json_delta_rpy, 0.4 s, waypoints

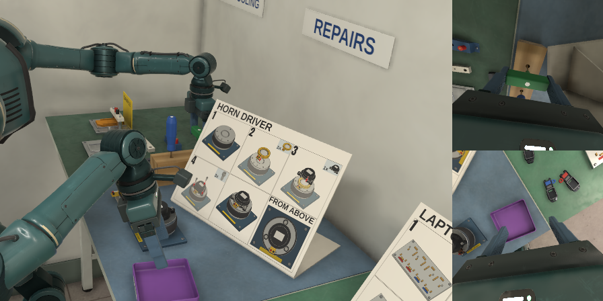R 408 -333 146, 32 -10 -94, -15 -99 5, 85. L 589 211 130, 1 -2 -100, 20 -98 3, 75. Base. Camera 293 -1089 707, 25 87 -42, 97 -24 9

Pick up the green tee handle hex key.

{"right": {"position": {"x": -0.3, "y": -0.1, "z": 0.1}}, "left": {"position": {"x": -1.1, "y": 1.3, "z": 54.3}, "grip": 0.60}, "base": {"forward": -0.1, "left": -0.1, "turn_left": 0.0}}
